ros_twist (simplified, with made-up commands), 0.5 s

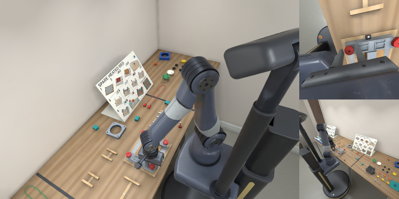R 260 201 880, 0 0 -100, 99 12 0, 37. Base. Camera 13 554 1753, 39 -60 -70, -87 -49 -6

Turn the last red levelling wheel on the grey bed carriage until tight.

twist: {linear: {x: 0.001, y: 0.000, z: 0.000}, angular: {x: -0.01, y: -0.01, z: 2.06}}
gripper: {position: 0.037}
cmd_vel: {linear: {x: 0.000, y: 0.000}, angular: {z: 0.000}}
